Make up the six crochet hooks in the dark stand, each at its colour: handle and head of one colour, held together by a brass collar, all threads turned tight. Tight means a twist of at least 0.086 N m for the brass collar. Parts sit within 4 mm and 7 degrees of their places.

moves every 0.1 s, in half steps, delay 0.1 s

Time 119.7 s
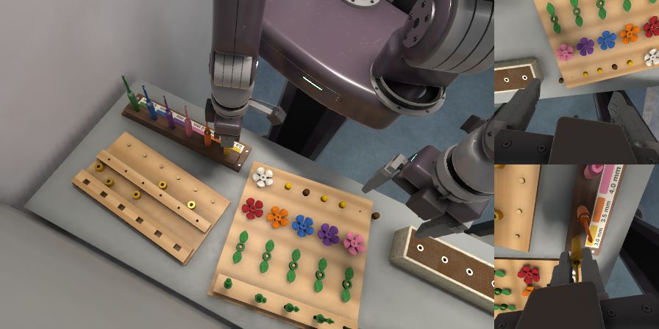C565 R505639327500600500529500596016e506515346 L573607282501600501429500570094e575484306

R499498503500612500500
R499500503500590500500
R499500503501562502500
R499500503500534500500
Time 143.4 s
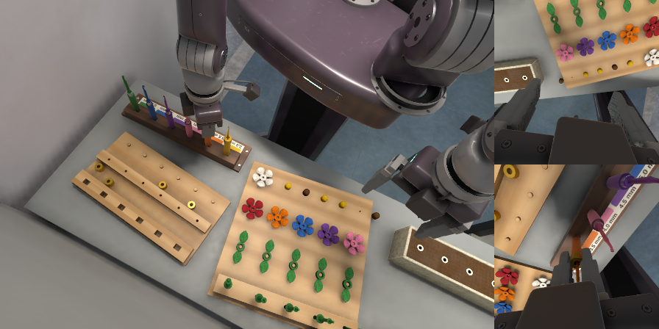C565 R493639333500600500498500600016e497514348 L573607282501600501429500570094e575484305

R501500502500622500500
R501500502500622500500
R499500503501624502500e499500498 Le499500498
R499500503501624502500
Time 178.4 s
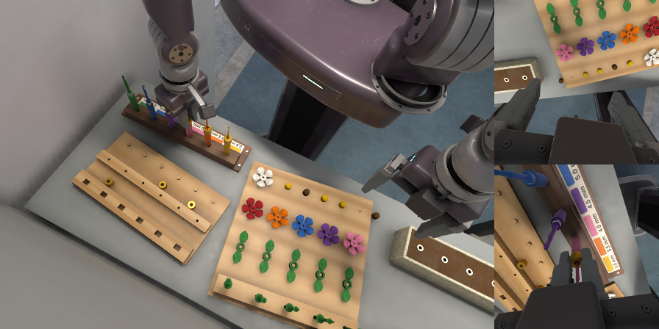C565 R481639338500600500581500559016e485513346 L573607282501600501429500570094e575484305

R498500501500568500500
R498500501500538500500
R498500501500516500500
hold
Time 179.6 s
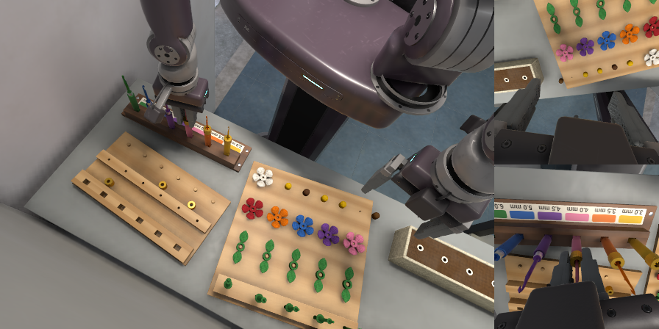C565 R481639338500600500597500478016e485513346 L573607282501600501429500570094e575484304

hold
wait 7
R501498502500500500512
R501494502500494500500
R501474502500458500500
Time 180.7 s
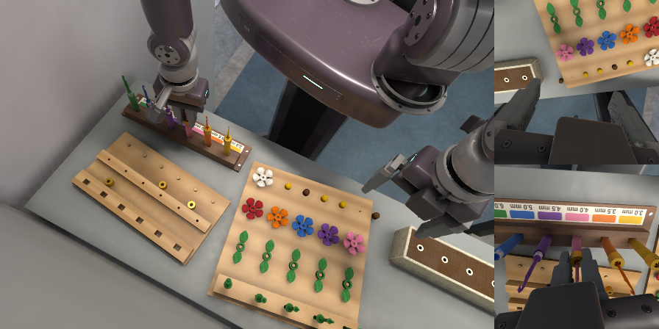C565 R481639338500600500598500478028e485513346 L573607282501600501429500570094e575484304

R500450500499418498500
R500426500499406498500e508432518 Le501500502
R500414500499412498500e523422544
R501414487500406500500
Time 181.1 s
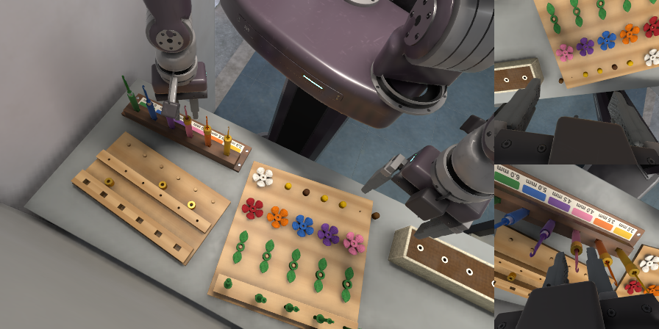C565 R481629338501600499597499526028e486501349 L573607281501600501429500570094e575484305

R503436455502388504500
R507486421501386502500
R513548403502390499500
R512582401501390497500
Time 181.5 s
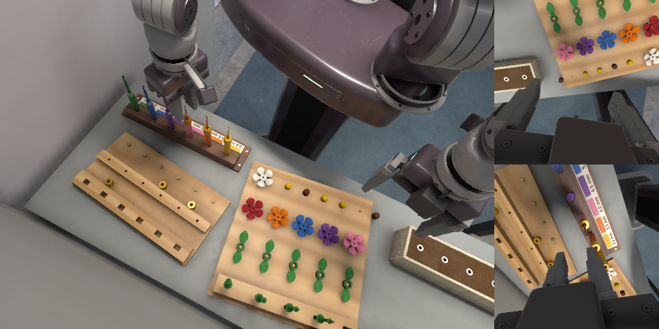C565 R483621326500600500552500586028e491501346 L574607282501600500429500570094e575484306

R511594404499390498500
R513596409497390499500
R513594414497390497500
R512588425497390497500
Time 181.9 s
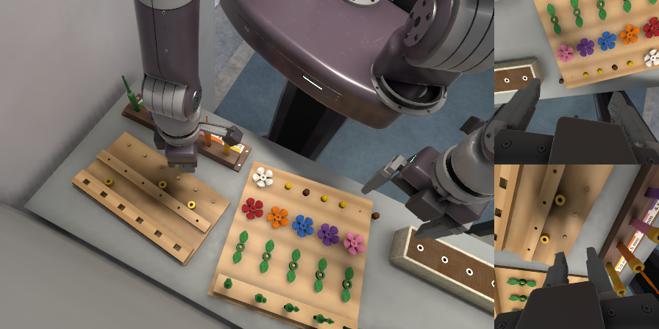C565 R485641306500600502475498597028e492521329 L573607281501600501429500570094e575484305

R508572447497388497500
R504552470496406500500
R502524488496446500500
R500506500
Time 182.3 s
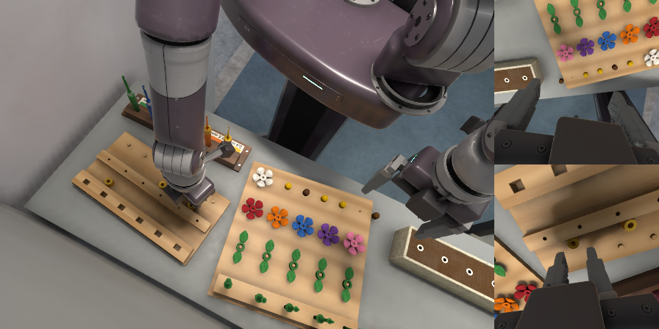C565 R487654296500600501418500558028e493534323 L573607281501600501429500570094e575484306

hold
hold
R498508501
R498518501
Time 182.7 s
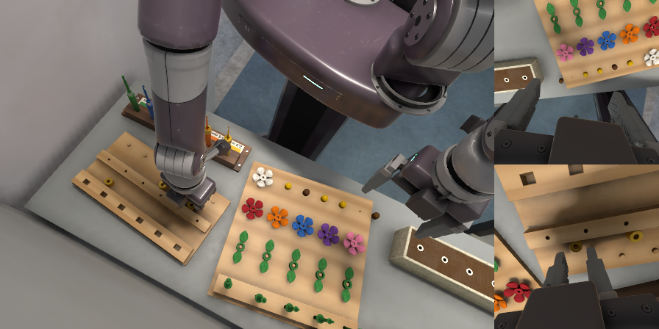C565 R487655296500600500417500555028e493534323 L573607282501600501429500570094e575484305

R499522503
R500520504
R502516504
R501512502
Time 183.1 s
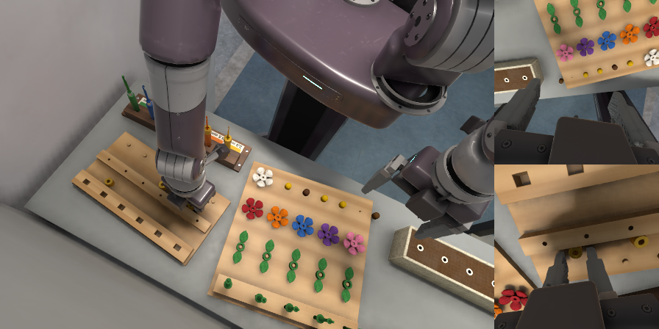C565 R487659296500600500417500555028e492538322 L573607281501600501429500570094e575484305

R500508500
hold
R499498503
R500498504500500500472
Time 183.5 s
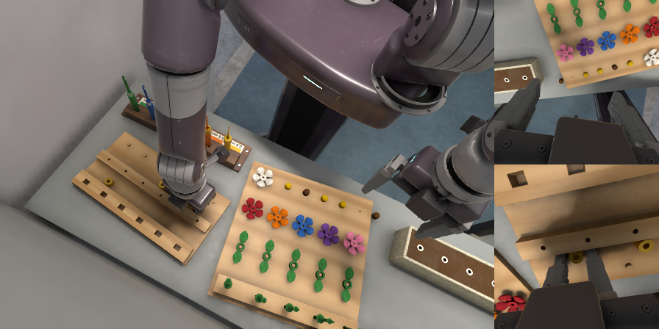C565 R487661296500600500417500555028e492539322 L573607281501600501429500570094e575484305

hold
R501498502
hold
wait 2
R500474504500498500500
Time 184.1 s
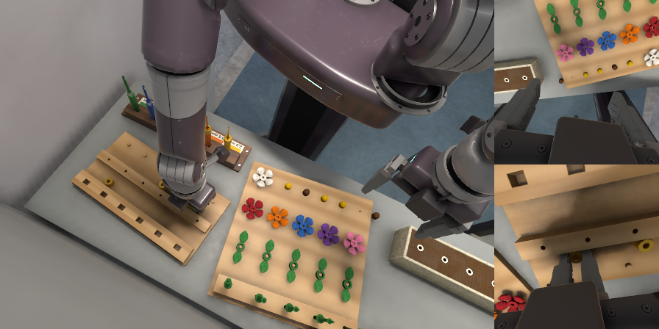C565 R487661296500600500417500555016e492539322 L573607281501600501429500570094e575484305

R497448508500488500500
R493428518500452500500
R488422533500414500500
R481424547502394499500
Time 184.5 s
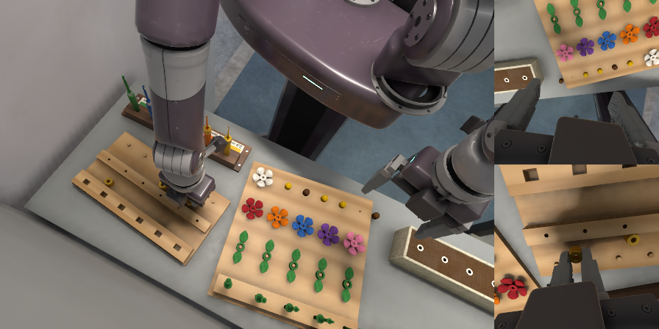C565 R486650298500600499406500535016e492527326 L573607281501600501429500570094e575484305

R478430560502390499500
R473440570502388499500
R471446575502388499500
R472452577502388499500
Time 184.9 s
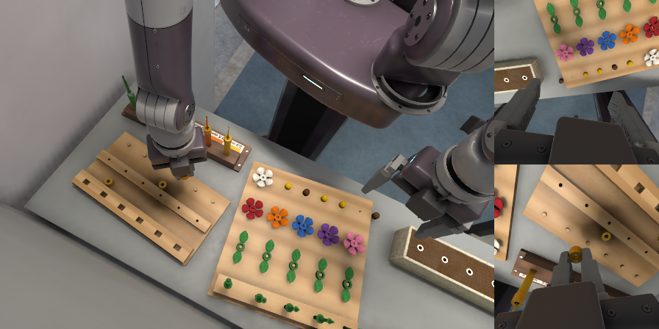C565 R481636310500600499409500458016e488513336 L573607281501600501429500570094e575484305

R471454580502388499500
R471454580500388500500
R471454580500388500500
R471454580502388499500
